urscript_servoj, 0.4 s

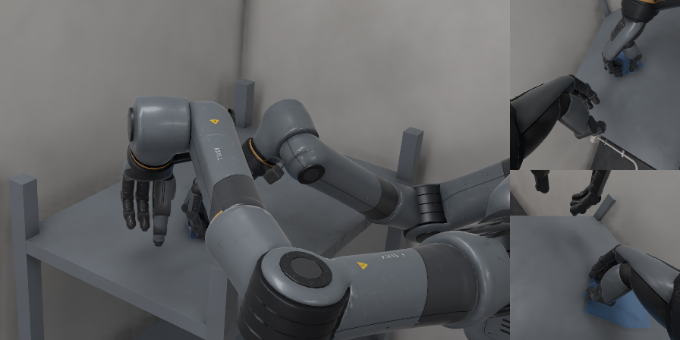R joints 50 6 -41 100 18 -96 40, 566 100 1217, 2 1 -100, 93 37 2, 21, tips 17 29 123, 25 64 124, 6 69 124, -14 62 121. L joints 61 88 -46 115 99 -65 4, 565 250 1286, -7 5 -100, -77 64 8, 36, tips 17 -21 124, 26 -73 124, 6 -73 125, -15 -73 121. Torso joints 841. Camera -127 1101 1912, 48 -77 -43, -83 -55 7
servoj([0.8702, 0.1116, -0.7094, 1.7520, 0.3211, -1.6772, 0.7021]) # right
rq_move(199) # right
set_thumb([0.017, 0.029, 0.123]) # right
set_index([0.025, 0.064, 0.124]) # right
set_middle([0.006, 0.069, 0.124]) # right
set_ring([-0.014, 0.062, 0.121]) # right
servoj([1.0720, 1.5277, -0.8050, 1.9991, 1.7344, -1.1413, 0.0675]) # left
rq_move(159) # left
set_thumb([0.017, -0.021, 0.124]) # left
set_index([0.026, -0.073, 0.124]) # left
set_middle([0.006, -0.073, 0.125]) # left
set_ring([-0.015, -0.073, 0.121]) # left
set_torso([0.841])

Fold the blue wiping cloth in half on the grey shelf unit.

servoj([0.9068, 0.1022, -0.6820, 1.7521, 0.3399, -1.7146, 0.6970]) # right
rq_move(192) # right
set_thumb([0.017, 0.025, 0.123]) # right
set_index([0.026, 0.068, 0.124]) # right
set_middle([0.006, 0.070, 0.124]) # right
set_ring([-0.015, 0.066, 0.121]) # right
